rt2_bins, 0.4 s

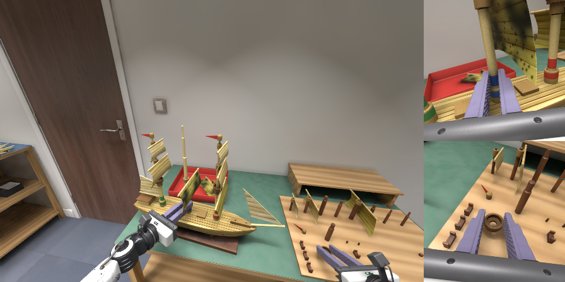R 453 -459 55, 85 -11 -51, -11 -99 2, 34. L 663 10 132, 74 -67 -9, -67 -74 0, 15. Base. Camera 161 -14 624, 91 -14 -40, -15 -99 0

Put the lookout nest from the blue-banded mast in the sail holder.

0 128 128 115 128 128 130 253 128 128 128 128 128 128 255 128 128 128
